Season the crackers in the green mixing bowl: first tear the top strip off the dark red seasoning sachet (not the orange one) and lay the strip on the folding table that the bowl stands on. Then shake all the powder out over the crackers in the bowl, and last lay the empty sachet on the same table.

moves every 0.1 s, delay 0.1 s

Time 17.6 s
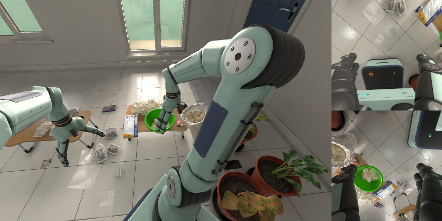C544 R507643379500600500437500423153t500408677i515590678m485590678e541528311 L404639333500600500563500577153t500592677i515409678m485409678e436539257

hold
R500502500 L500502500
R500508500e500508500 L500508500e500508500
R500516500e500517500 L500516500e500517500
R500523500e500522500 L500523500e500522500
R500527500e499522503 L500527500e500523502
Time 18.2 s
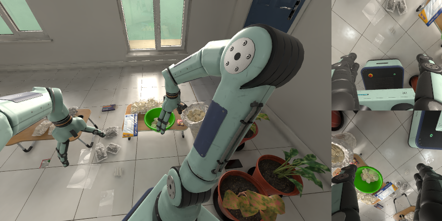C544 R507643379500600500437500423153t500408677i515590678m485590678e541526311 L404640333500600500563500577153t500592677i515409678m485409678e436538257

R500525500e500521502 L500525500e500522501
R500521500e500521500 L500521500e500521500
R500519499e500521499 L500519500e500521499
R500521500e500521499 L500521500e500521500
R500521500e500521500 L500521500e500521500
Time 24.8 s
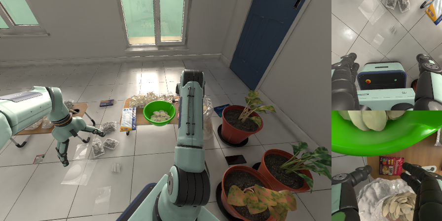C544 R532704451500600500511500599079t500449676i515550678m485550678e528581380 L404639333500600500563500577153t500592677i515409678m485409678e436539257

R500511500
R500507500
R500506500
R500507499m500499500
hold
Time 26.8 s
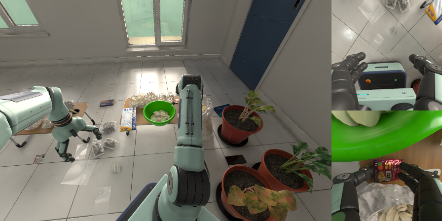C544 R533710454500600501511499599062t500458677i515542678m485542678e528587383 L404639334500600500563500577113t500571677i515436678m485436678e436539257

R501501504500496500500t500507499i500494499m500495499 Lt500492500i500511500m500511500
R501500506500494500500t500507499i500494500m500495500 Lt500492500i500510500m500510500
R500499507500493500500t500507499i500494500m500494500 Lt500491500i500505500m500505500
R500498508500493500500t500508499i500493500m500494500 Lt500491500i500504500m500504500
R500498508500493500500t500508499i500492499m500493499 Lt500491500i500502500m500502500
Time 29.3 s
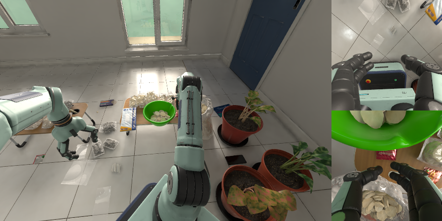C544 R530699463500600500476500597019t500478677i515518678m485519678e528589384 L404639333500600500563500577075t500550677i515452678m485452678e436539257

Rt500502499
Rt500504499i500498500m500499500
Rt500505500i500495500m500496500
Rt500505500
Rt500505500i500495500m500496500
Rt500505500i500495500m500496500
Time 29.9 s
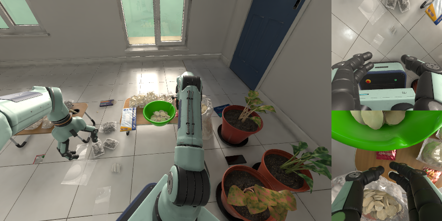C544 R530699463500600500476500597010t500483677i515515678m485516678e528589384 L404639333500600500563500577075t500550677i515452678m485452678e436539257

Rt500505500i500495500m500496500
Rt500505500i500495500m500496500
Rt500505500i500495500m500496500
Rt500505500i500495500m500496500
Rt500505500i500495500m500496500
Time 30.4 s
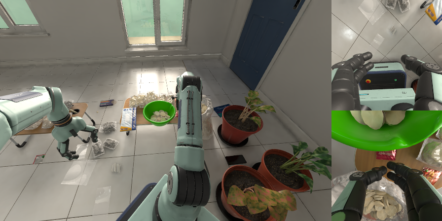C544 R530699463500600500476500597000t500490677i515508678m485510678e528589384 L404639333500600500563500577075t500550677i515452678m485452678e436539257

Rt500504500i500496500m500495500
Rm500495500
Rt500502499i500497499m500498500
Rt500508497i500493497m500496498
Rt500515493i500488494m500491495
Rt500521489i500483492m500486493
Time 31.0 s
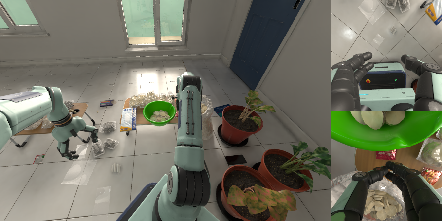C544 R530699463500600500476500597000t500493678i515505679m485506679e528589384 L404639333500600500563500577075t500550677i515452678m485452678e436539257

Rt500520489i500483492m500486493
Ri500483492
hold
hold
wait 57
R499502499500504501500
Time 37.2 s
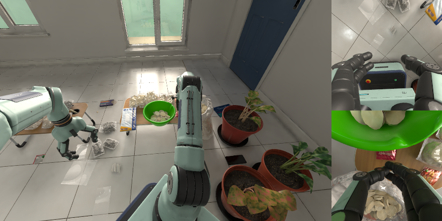C544 R530699463500600500476500597000t500496676i515504678m485505677e528589384 L404639333500600500563500577075t500550677i515452678m485452678e436539257

R497504497500508503500t500513492i500488494m500491495
R496506495499512505500t500500497i500500497m500501498
R494506494498515506500t500488500i500510499m500510500
R494507493498516506500t500487501i500512500m500511501
R494508493498516505500
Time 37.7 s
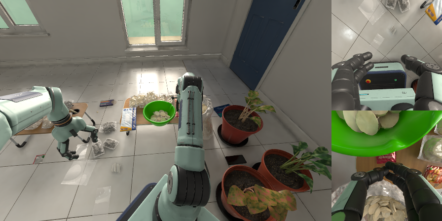C544 R528701461494600499493500600000t500493675i515506677m485507676e529590384 L404639333500600500563500577075t500550677i515452678m485452678e436539257

R494508493499517505500
R494509493499516506500
R496510495499511505500
R498512497499506503500
R499510499
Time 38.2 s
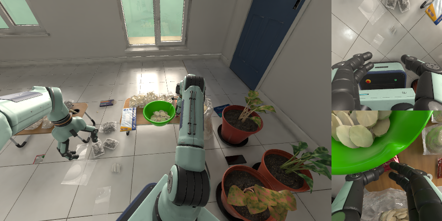C544 R525705458485599500519503598012t500482677i515516678m485516678e531590383 L404639334500600500563500577075t500550677i515452678m485452678e436539257

R500506500
hold
hold
hold
Rm500501501
R502501501500496498500
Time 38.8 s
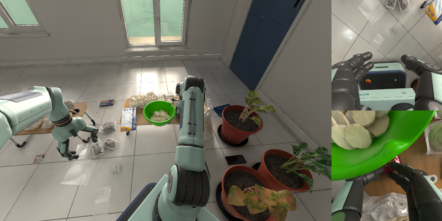C544 R525709458483599500523504597012t500482677i515516678m485516678e532591384 L404639334500600500563500577075t500550677i515452678m485452678e436539257

R504501503501492496500i500501501
R504502505501488496500
R504502506501484495500
R504502507502482495500i500502501
R503501508502482496500t500501499i500503501
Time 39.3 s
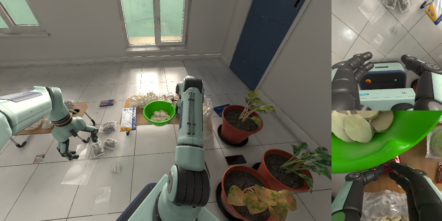C544 R526709460489599499506502600012t500481677i515515678m485517679e530593385 L404639334500600500563500577075t500550677i515452678m485452678e436539257

R501502509501482497500
R499502509501482498500i500503501
R498502509501481498500
R498502509501481498500i500504501
R498502509501481498500t500501500
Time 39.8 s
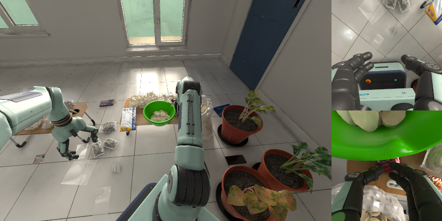C544 R527709464494600499474499596012t500481676i515515678m485517679e529598386 L404639334500600500563500577075t500550677i515452678m485452678e436539257

R497502509501482499500
R497502509501482499500t500501500
R497502509501481499500
R497502509501481499500
R497502509501481499500
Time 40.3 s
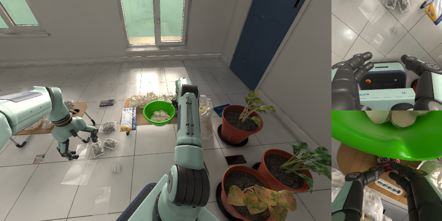C544 R526709469496600499446499584012t500482676i515517678m485517679e527605388 L404639334500600500563500577075t500550677i515452678m485452678e436539257

R497502509502481499500
R498502508502482500500i500503502
R498502508501482500500
R498502508501481499500i500502502
R498502507502481499500t500499501
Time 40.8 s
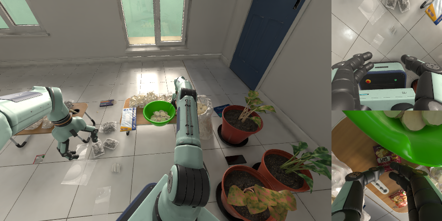C544 R524708474497600500419497559012t500483676i515517678m485517679e526612389 L404639334500600500563500577075t500550677i515452678m485452678e436539257

R499502506502481500500i500502501
R501502506502482500500
R501502506503482500500
R501502505503485500500
R501502503502490500500
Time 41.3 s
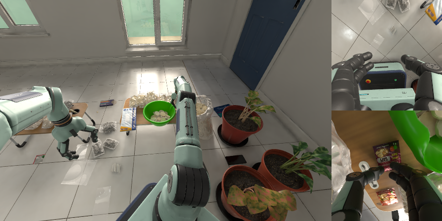C544 R524708478497600503404496529012t500483677i515517679m485517679e526615389 L404639334500600500563500577075t500550677i515452678m485452678e436539257

R501503501501495500500t500499500
hold
Ri500501500
R500502500
hold
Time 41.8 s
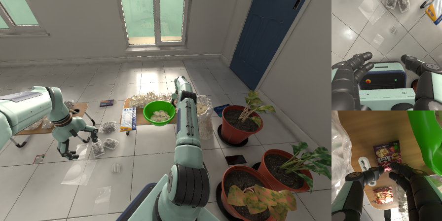C544 R524708478496600505402495520013t500482677i515518678m485517679e527615389 L404639334500600500563500577075t500550677i515452678m485452678e436539257

Ri500500501
R500502500500499499500
R502502500500495499500i500499501
R504503499500492500500i500499500
R505503499500492500500
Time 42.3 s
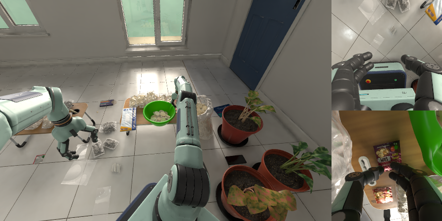C544 R524708478496600505402495518013t500482677i515518679m485517679e527616389 L404639334500600500563500577075t500550677i515452678m485452678e436539257

R505502499500493499500
R503502500500495499500
R502502500i500499500
hold
R501502499
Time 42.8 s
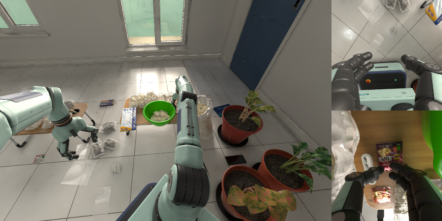C544 R526708478495600504400495508013t500482677i515517678m485517679e528617389 L404639334500600500563500577075t500550677i515452678m485452678e436539257

hold
Ri500499500
hold
hold
hold
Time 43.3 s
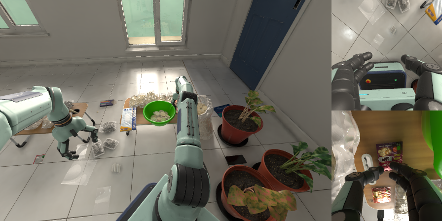C544 R526708478496600504400495508013t500482677i515516678m485517679e528616389 L404639334500600500563500577075t500550677i515452678m485452678e436539257

Rt500501500
R501500500
R501495500
R500489499500503500500t500497500i500503500m500502500
R499483497500509500500t500493500i500507500m500506500
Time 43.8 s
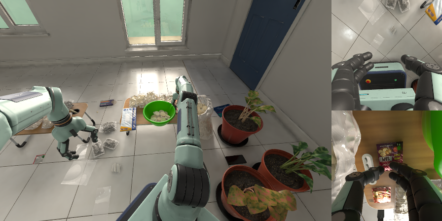C544 R526708478496600504400495508012t500482677i515516678m485517679e528616389 L404639333500600500563500577075t500550677i515452678m485452678e436539257

R499483496499514500500t500490500i500510500m500509500
R499487496499517500500t500487500i500511500m500511500
R498491495499518500500t500484499i500512500m500512500
R498491495499518500500t500482499i500512500m500512500
R499491495499518500500t500482499i500512500m500512500
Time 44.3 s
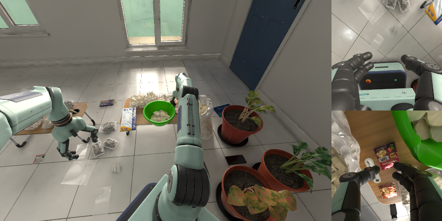C544 R525701476497600504406496532038t500468677i515528678m485528679e528606388 L404639333500600500563500577075t500550677i515452678m485452678e436539257

R499492495499518500500t500482499i500512500m500512500
R499492495499518500500t500483498i500511500m500512499
R499492495499518500500t500484498i500511500m500511499
R499491495499518500500
R499492495499518500500t500494500m500504500
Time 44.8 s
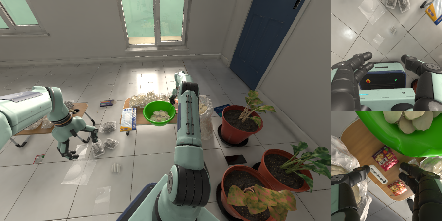C544 R525696474498600503422496562082t500442675i515546678m485546678e526599387 L404639333500600500563500577075t500550677i515452678m485452678e436539257

R499491495499518500500t500500501
R499491495499518500500t500503502
R499492495499518500500t500505502
R499492495499518500500t500506501
R498491495499518500500t500507501
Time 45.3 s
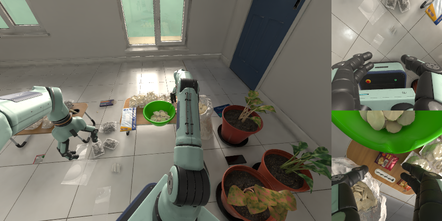C544 R524692471499600502447498585087t500440676i515550678m485550678e525593385 L404639333500600500563500577075t500550677i515452678m485452678e436539257

R498491495499518500500t500506500
R499491495499518499500
R499492495499518500500
R498493496499516500500t500501500
R499494497499512500500
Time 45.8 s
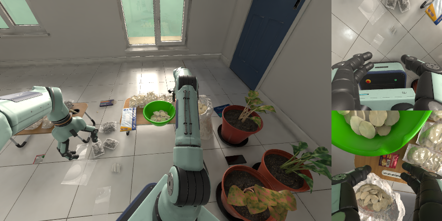C544 R524687468500600501479499598080t500448676i515550678m485550678e523588384 L404639333500600500563500577075t500550677i515452678m485452678e436539257

R500496498500507500500
R500499499500503500500
hold
hold
R500499500
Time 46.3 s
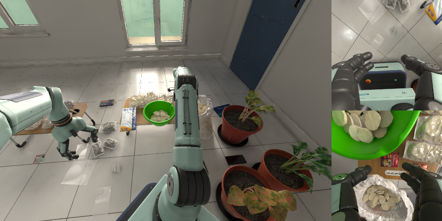C544 R523686467500600500492500600080t500448676i515550678m485550678e522587383 L404639333500600500563500577075t500550677i515452678m485452678e436539257

hold
hold
hold
R500499500
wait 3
R502510500500499500500
R503520500500498500500
R503530500500498500500
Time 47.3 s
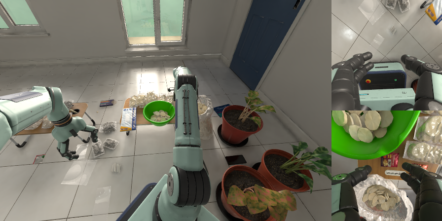C544 R524687468500600501491499600080t500448676i515550678m485550678e522588384 L404639334500600500563500577075t500550677i515452678m485452678e436539257

R503533500500498500500
R502535500
R500532500
R500525500
R501518500
